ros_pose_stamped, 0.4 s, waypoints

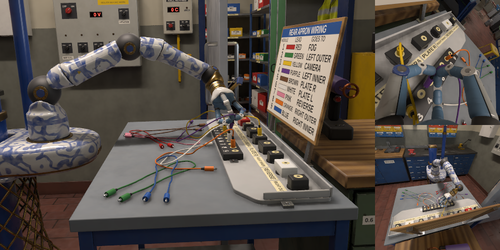R 716 -107 949, 22 -82 -53, -95 -30 8, 3, tips 0 -13 133, 4 3 133, -8 5 132. Base. Camera 518 -1267 1203, 3 97 -22, 100 -4 -3
pose: {position: {x: 0.7161, y: -0.1074, z: 0.9491}, orientation: {x: 0.718, y: -0.502, z: 0.370, w: 0.311}}
gripper: {position: 0.0026}
thumb: {thumb_x: 0.0000, thumb_y: -0.0125, thumb_z: 0.1329}
index: {index_x: 0.0044, index_y: 0.0034, index_z: 0.1331}
middle: {middle_x: -0.0084, middle_y: 0.0051, middle_z: 0.1321}
base: {forward: 0.0000, left: 0.0000, turn_left: 0.000}

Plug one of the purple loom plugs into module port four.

pose: {position: {x: 0.7106, y: -0.0951, z: 0.9411}, orientation: {x: 0.716, y: -0.500, z: 0.373, w: 0.312}}
gripper: {position: 0.0006}
thumb: {thumb_x: 0.0000, thumb_y: -0.0097, thumb_z: 0.1308}
index: {index_x: 0.0014, index_y: 0.0010, index_z: 0.1308}
middle: {middle_x: -0.0055, middle_y: 0.0037, middle_z: 0.1303}
base: {forward: 0.0000, left: 0.0001, turn_left: 0.000}
